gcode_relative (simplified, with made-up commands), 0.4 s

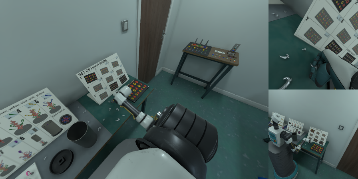R 471 -322 -4, 0 1 -100, 100 -5 0, 0, tips 18 37 105, 19 55 107, 6 44 66, -10 40 59, -22 40 53. Base. Head -48 47. Camera 47 -64 664, 45 -51 -74, -75 -66 0

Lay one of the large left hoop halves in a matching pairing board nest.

G91 G1 X0.2 Y0.2 Z12.9
M100 (thumb) -0.1 -1.1 0.9
M100 (ring) 0.1 1.2 -0.6
M100 (little) -0.3 0.9 0.2
